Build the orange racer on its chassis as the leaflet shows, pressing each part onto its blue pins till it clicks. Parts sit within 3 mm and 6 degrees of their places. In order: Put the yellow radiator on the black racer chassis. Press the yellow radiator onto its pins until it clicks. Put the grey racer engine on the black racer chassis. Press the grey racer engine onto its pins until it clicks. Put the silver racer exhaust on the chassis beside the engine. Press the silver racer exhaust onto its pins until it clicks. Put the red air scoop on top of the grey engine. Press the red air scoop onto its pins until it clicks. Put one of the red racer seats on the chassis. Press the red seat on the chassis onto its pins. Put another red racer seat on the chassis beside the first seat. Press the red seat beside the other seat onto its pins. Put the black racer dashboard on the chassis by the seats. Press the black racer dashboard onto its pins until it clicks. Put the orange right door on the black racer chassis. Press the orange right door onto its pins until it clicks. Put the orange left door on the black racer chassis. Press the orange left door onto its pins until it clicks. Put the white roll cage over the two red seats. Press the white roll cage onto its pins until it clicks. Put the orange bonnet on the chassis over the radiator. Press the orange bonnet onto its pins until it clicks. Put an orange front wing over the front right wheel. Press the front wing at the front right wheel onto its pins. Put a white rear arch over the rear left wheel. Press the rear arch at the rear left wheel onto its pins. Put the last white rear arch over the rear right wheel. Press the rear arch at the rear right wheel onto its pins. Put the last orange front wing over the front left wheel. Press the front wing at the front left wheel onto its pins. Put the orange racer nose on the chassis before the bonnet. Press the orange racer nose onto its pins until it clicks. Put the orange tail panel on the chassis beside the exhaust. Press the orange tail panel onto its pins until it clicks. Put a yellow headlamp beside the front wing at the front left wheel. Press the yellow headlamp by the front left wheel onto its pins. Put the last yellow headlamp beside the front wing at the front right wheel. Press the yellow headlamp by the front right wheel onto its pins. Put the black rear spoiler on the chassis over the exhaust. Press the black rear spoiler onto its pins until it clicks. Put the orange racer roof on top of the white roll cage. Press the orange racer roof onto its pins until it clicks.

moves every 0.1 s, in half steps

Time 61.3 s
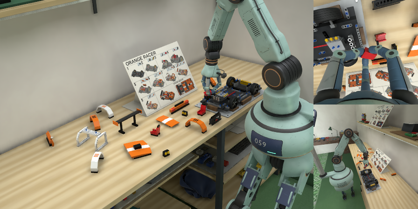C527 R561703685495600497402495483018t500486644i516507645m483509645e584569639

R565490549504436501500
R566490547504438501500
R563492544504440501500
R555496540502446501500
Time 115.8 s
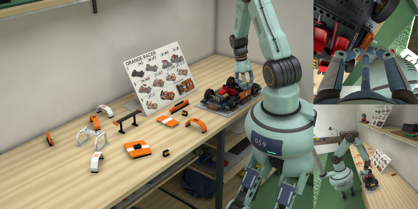C527 R609707701517597485571478434012t500486646i511506647m488507647e601574660

R498500501499502498500t500504501i495497500m504497500
R498500501499500498500t500505500i495497500m504497500
R499500504497500497500t500506500m505497500
R499500504t500506499i497498499m505497499
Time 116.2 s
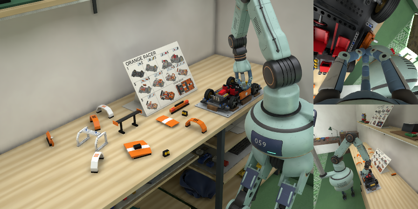C527 R608707701518597483570475433001t500491647i506504648m492504647e601575661

Rt500506497i492495495m507496496
Rt500505497i493496496m507497496
hold
Rm506497497
hold
R499510498
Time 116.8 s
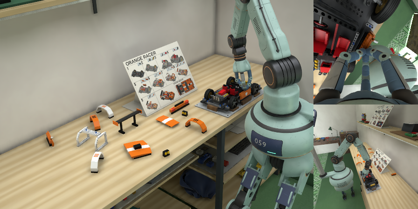C527 R608707701518597483570475433000t500493647i506504648m493504647e600575661

R499520498498498501500
R501522498
R503528497m505497497
R503530497i495496497
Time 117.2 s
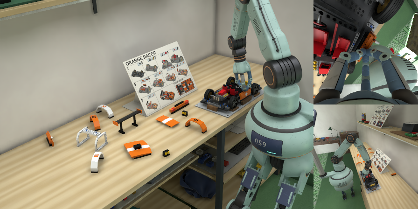C527 R608709701518597482571475434000t500493647i505504646m493504646e600576663

R503532497t500504498
Rt500516490i480486485m521488486
R503532497t500528479i466478467m534480468
Rt500534471i460475455m540476456
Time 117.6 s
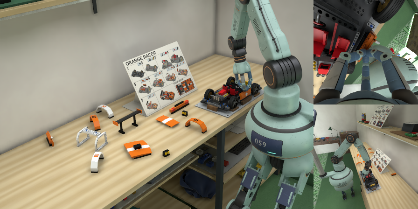C527 R608709701518597482571475434000t500495645i504504645m494504644e600576663

R501532498499500498500t500534472m540477457
R501532498i461475457
Rt500533473m540478459
hold
hold
